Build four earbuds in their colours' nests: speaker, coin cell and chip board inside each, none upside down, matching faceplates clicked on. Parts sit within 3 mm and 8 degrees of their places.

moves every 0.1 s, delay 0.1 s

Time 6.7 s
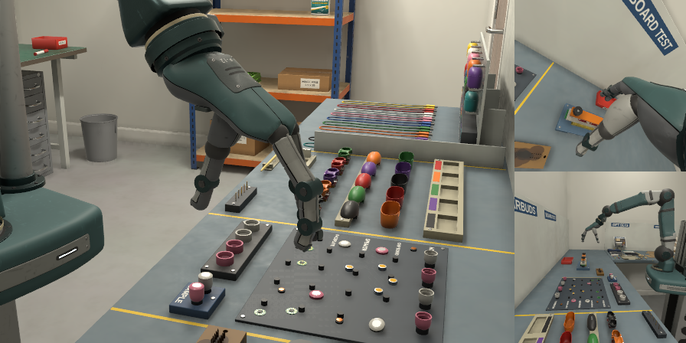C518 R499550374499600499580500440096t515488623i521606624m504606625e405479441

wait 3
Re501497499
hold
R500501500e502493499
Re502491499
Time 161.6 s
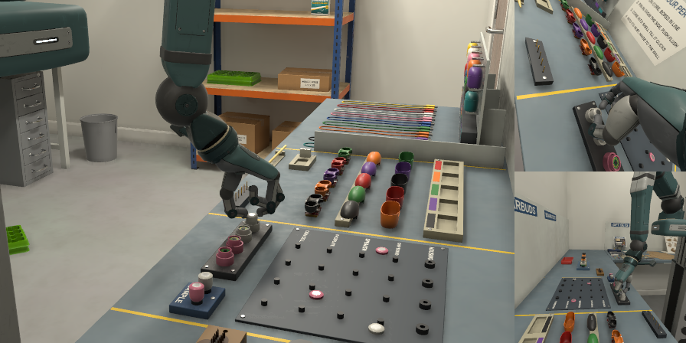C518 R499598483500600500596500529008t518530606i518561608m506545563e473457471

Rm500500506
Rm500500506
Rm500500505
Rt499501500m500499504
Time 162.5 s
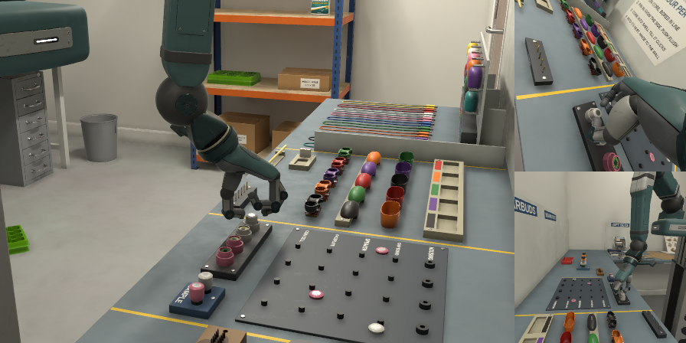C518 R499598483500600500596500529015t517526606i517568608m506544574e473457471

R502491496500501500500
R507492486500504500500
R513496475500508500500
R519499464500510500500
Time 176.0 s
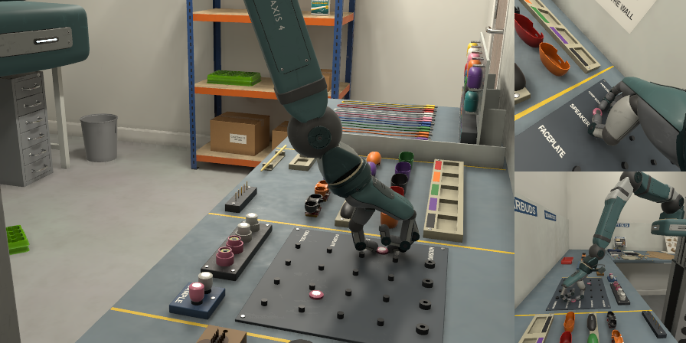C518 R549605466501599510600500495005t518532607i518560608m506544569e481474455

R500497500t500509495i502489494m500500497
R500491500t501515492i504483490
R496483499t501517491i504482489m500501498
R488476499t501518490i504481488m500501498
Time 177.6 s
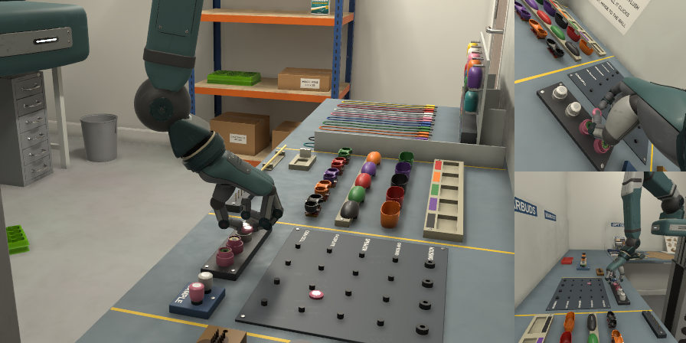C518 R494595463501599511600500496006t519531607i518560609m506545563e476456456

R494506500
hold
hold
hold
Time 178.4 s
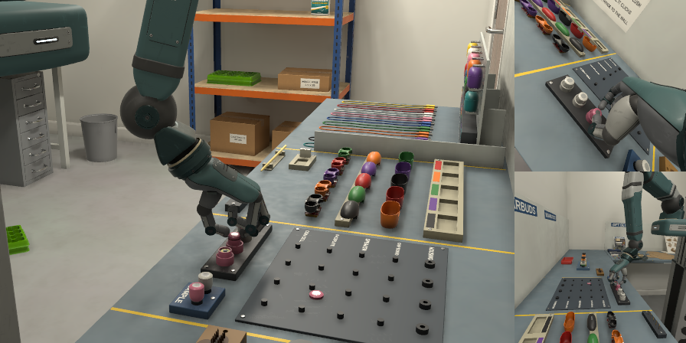C518 R492597463500599511600500496006t519531607i518560608m506545563e477458456

R499508499
R499509499
R499509499
hold
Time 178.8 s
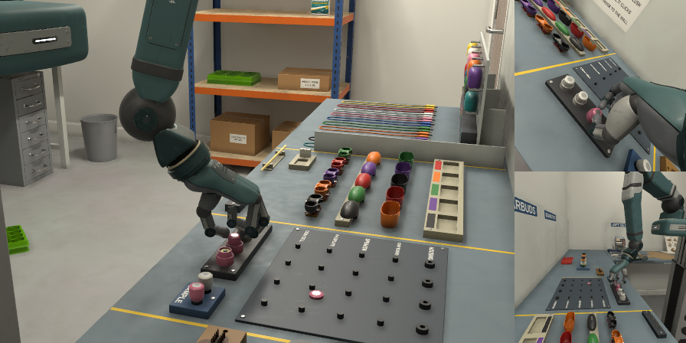C518 R492598463501599511600499496006t519532606i519561608m506545563e477459456

R500509499
hold
R500508499t501516492i503482491m500500499
R500504500t500513494i502485493
R501499500t500509496i502489495
R501499500t500503498i501496498m500500501
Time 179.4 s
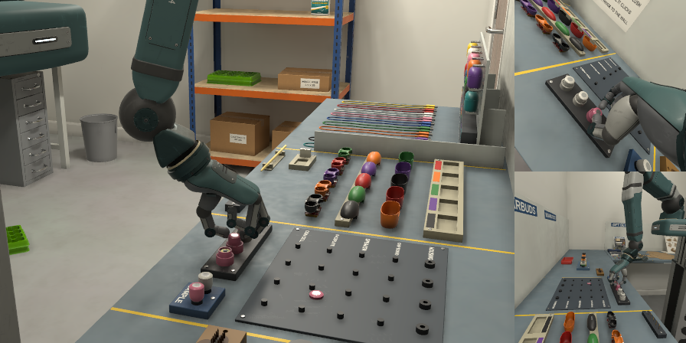C518 R492598463501599511600500496006t519532606i518560608m507545563e477459456

Rt500499499i500501499m500500501
Rt500496499i500503499
Rt500494500i500505500
Rt499496500i499507500m500499505
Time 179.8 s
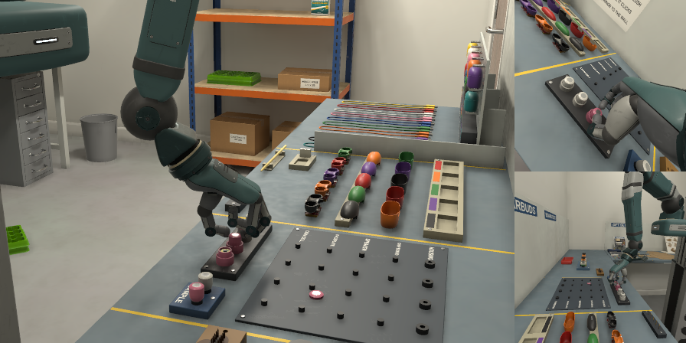C518 R492598463500599511600500496008t519530606i518561608m506545563e477459456

Rm500500506
Rm500500506
Rt499500501m500500506
hold
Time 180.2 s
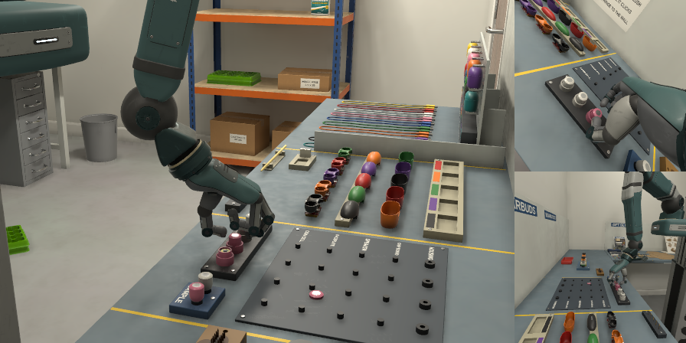C518 R493598463500599511600500496015t518526606i517568608m506544569e477458456

Rm500499503
hold
hold
R501495498
R504491495500501500500
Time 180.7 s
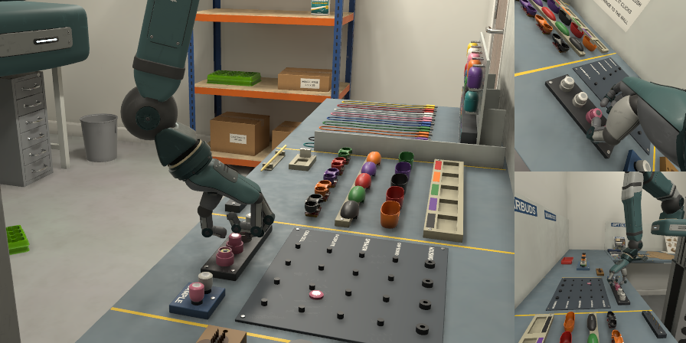C518 R493598463500599511600500496015t517526607i517568608m507543574e477458456

R512492485499503500500
R522495475498505500500
R530498466497505500500
R534499461496505500500
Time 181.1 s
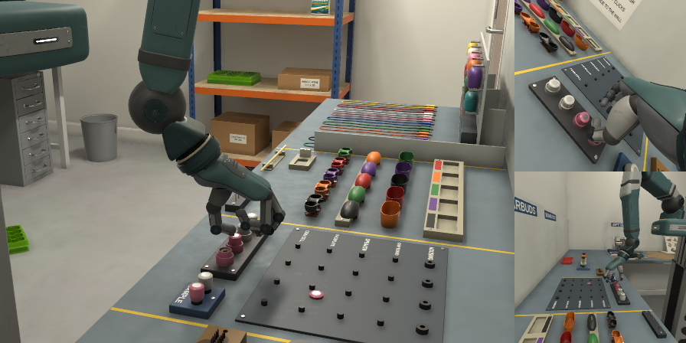C518 R498595457501600509600500492015t517526607i517568608m507543574e476455451

R536499458495504500500
R535500458495503501500
R531505461496502501500
R525510468497502500500
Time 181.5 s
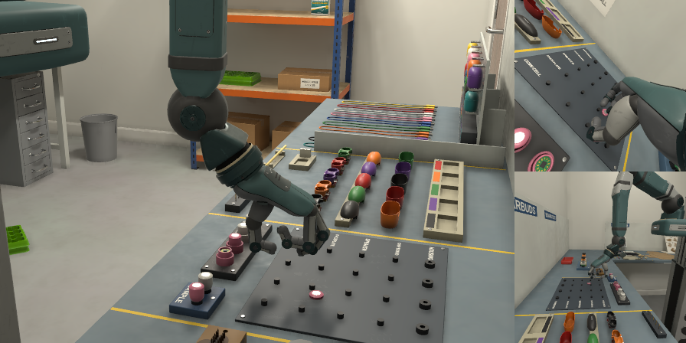C518 R512595441500600503599500486015t517526607i517568608m507543574e475454440

R515514480498502500500
R507514490
R502509496
hold
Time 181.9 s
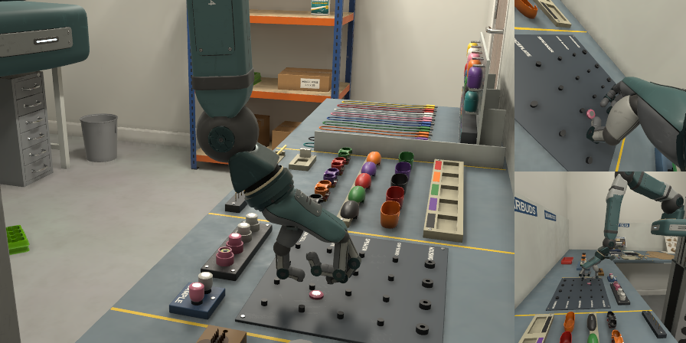C518 R520600431499600500599501484014t517526607i517568608m507543574e477460435

hold
hold
R501504502
R502507503
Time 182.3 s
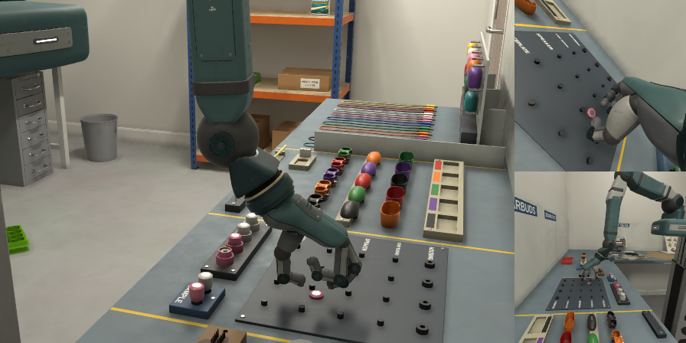C518 R520601431500600500599500484014t517526607i517568608m507543574e477461434

R502508503
R501507502500499499500
R500506501
R500504500500500500500
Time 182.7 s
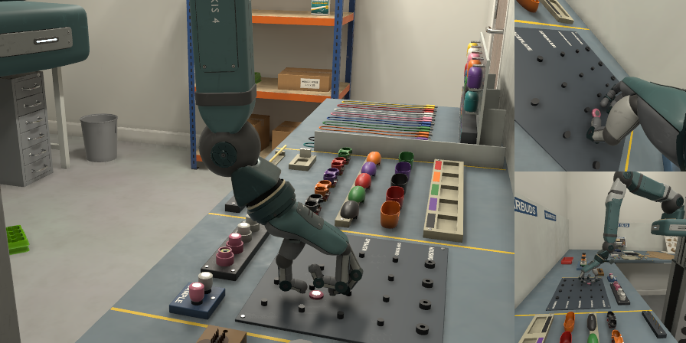C518 R520604432500600500599500484014t517526607i517568608m507543574e478464435

hold
hold
Rt500505500i500495500
hold
Ri500495500
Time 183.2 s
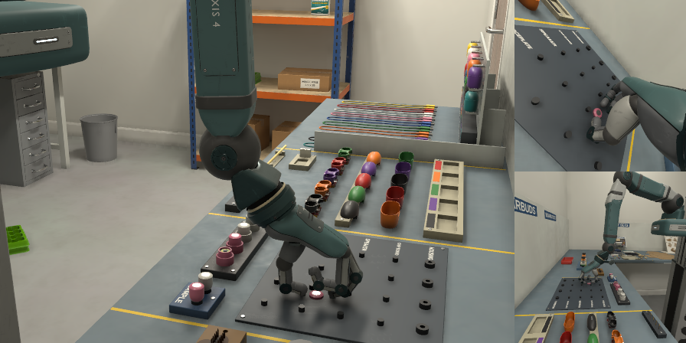C518 R520605432500600500599500484013t517527607i517567608m507543574e478465435

Ri500495500
Ri500495500
Rt500502500i500495500
Rt500501500i500499500
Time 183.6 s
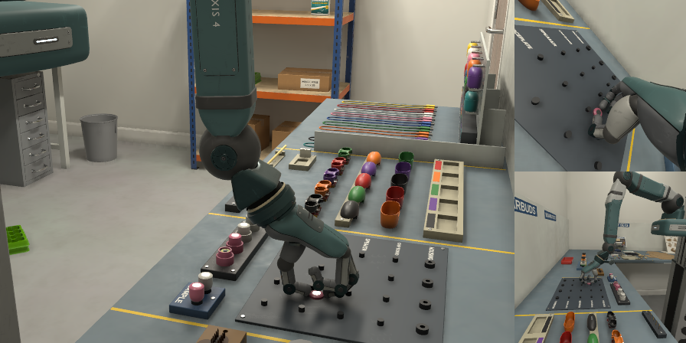C518 R520605432500600500599500484006t517531607i518561608m507543574e478465435

Rt500501498i500498498
Rt501503497i501496497m500500498
Rt501505497i501494497m500500497
Rm500500497
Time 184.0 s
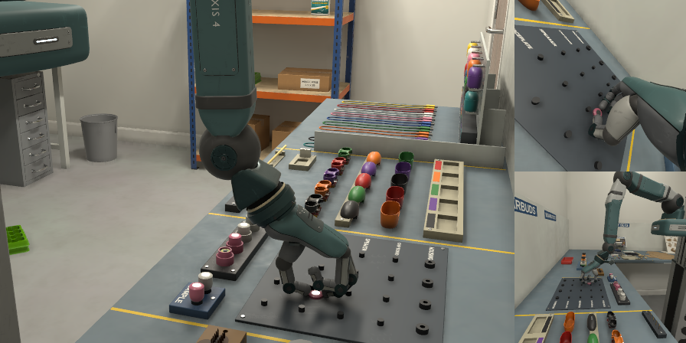C518 R520605432500600500599500484005t517531606i518560608m507543573e478465435

Ri501494497m500500497
Rm500500497
Rm500500497
hold
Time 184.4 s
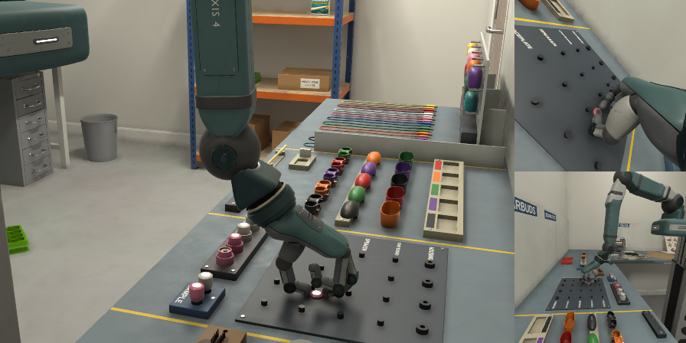C518 R520605432500600500599500484005t518532607i518560608m507543569e478465435

R500499500t500506497i502492496m500500497
R500495500t501511494i503487493
R499489500t501516491i503483490m500501498
R496481502m500501498
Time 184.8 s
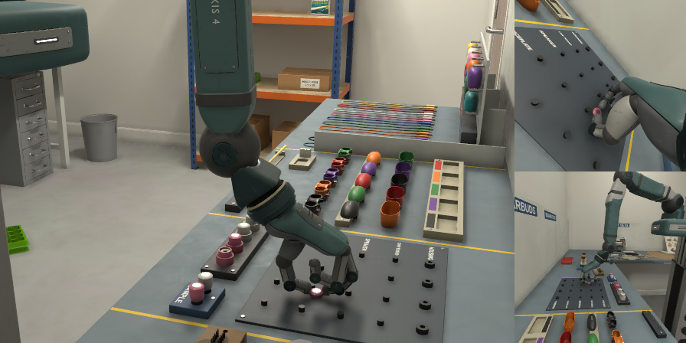C518 R520603432500600500599500484005t517532607i520560608m507544565e478463435

R491476506500499500500t502518490i502482489
R479480514500497500500m500501498
R467489522500496500500
R461496526500495500500
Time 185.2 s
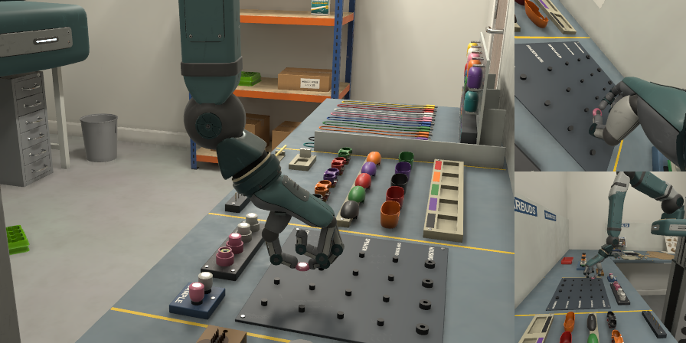C518 R514595436500600500599500487006t517532607i518560608m507545563e475456437

R459499527500494500500
R460500527500493500500
R464501525500494501500
R471502520500495501500
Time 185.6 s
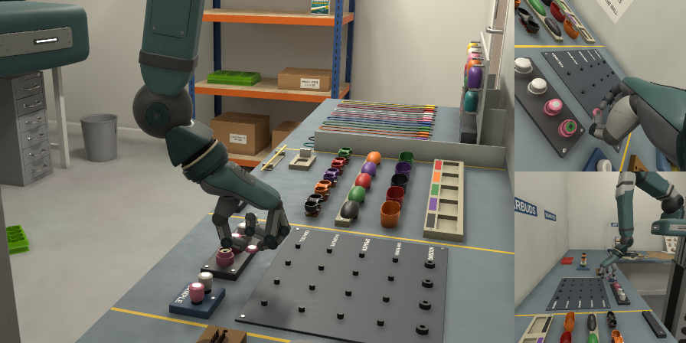C518 R497594447501600500600499496006t517532607i518560608m507545563e475454443

R479504515500496500500
R488506509
R494506505500499500500
hold
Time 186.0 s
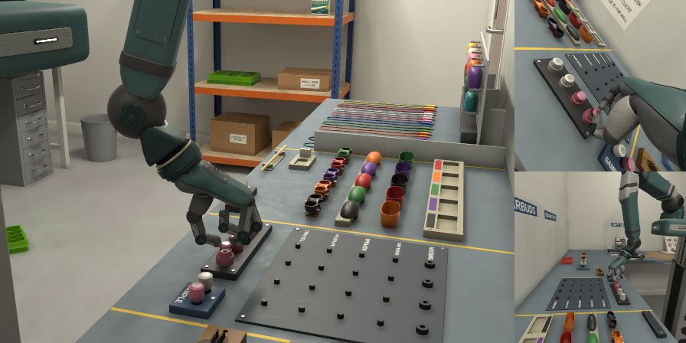C518 R489596452500600500600500501006t517532607i518560608m507545563e477457448

R500501501
hold
hold
R500502500
R500503500
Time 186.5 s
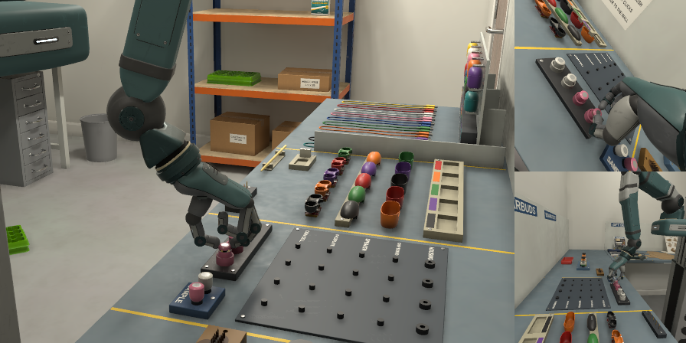C518 R489597453500600500600500501006t517532607i518560608m507545563e477458449

R500505500
R500506500
R499508499
R499510499500500501500
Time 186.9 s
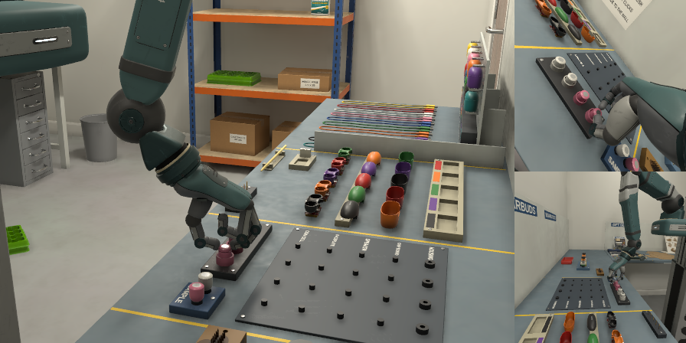C518 R489598453501600500600499501006t517532607i518560608m507545563e477459449

R499509499
R499509499
hold
hold
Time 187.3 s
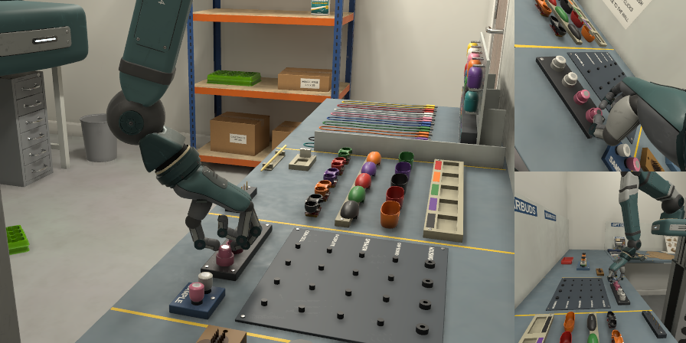C518 R489598453501600500600499501006t517532606i518561608m507545563e477459449

R500504500t502514493i503484492
R500499500t501510496i502489495
R500499500t500503498i500496498
Rt500499499i499501499
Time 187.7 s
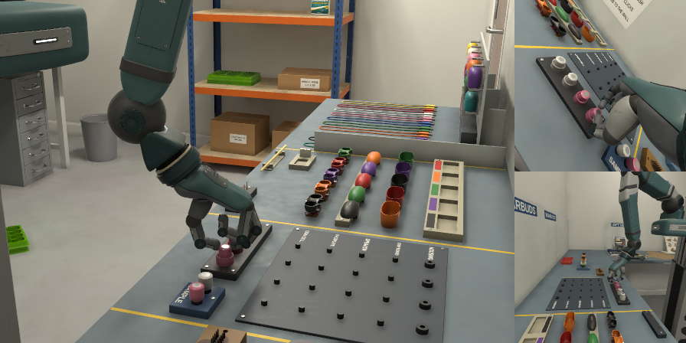C518 R489598453500600500600500501006t517532607i519560608m507545563e477458449

Rt500496500i499503500
Rt499494501i499505500
Rt500495500i499506500m500499505
Rt500498500m500499506
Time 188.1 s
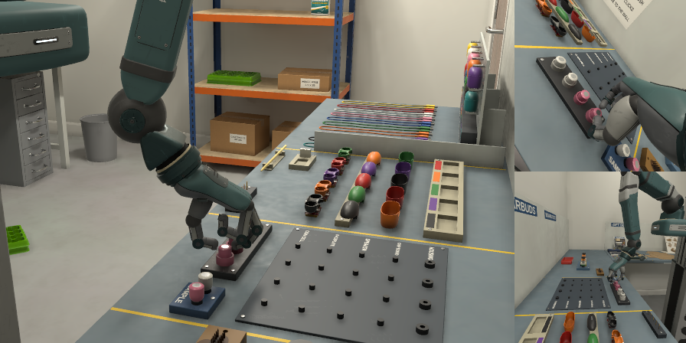C518 R489598453500600500600500501011t517528607i518563608m507545563e477458449

Rm500500506
Rm500500506
Rm500499505
hold
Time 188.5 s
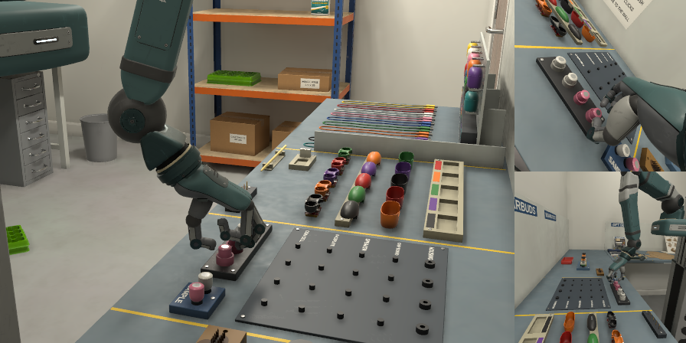C518 R489598453500600500600500501015t517526607i517567608m507544570e477458449

Rm500500502
hold
R500499500t499494500i499506500
R500495500t499490502i499510500
R500489500t499492501
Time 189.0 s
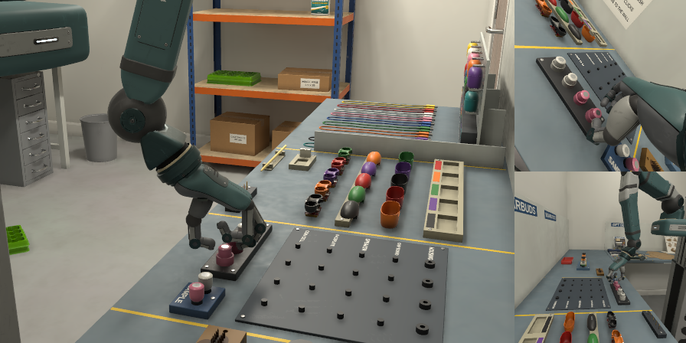C518 R489597453500600500600500501020t516523607i517571608m507544574e477458449

R498481500t499496500
R495475500t500499499
R489472499
R485473499
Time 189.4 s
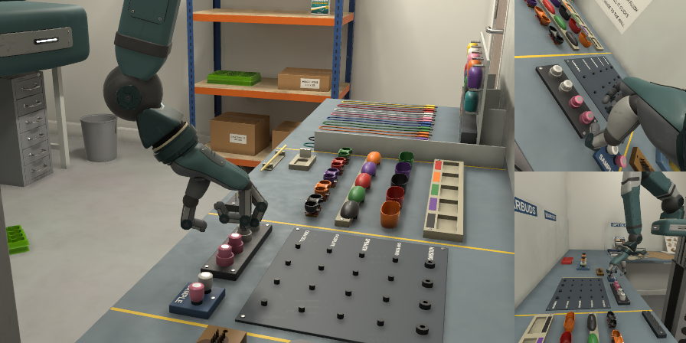C518 R488589453500600500600500501029t516517607i516577608m507544574e474450449

R485478499
R487486499
R493493499
hold
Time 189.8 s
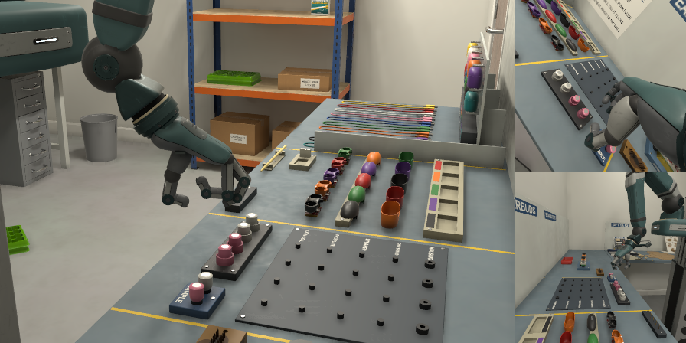C518 R482580453500600500600500501029t516517607i516577608m507544574e469441449

hold
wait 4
R499500500
hold
hold
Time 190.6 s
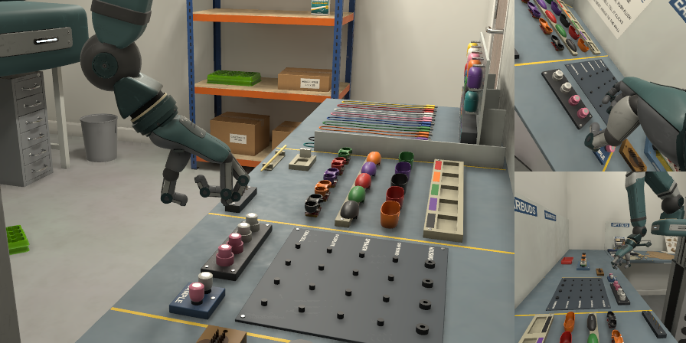C518 R482580453500600500600500501029t516517607i516577608m507544574e469441449

hold
hold
hold
hold
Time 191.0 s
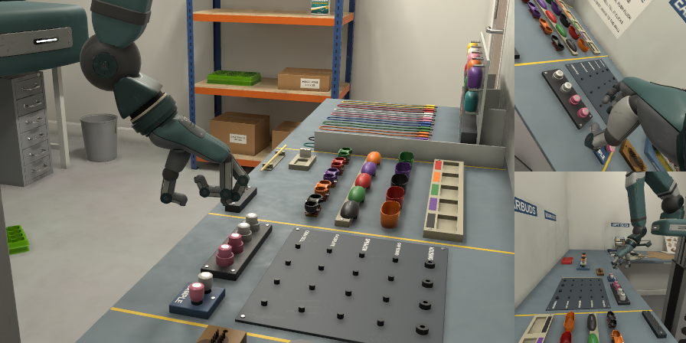C518 R482580453500600500600500501029t516517607i516577608m507544574e469441449

hold
hold
hold
hold
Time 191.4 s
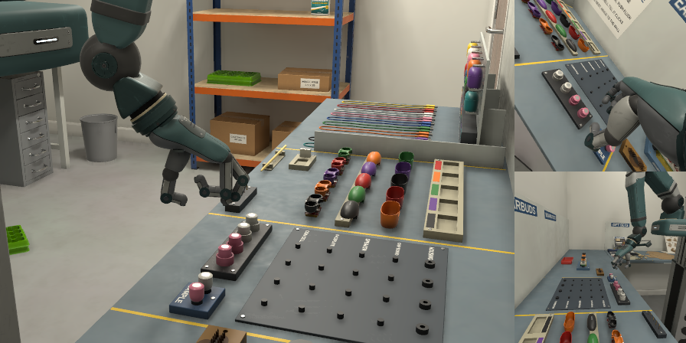C518 R482580453500600500600500501029t516517607i516577608m507544574e469441449

done
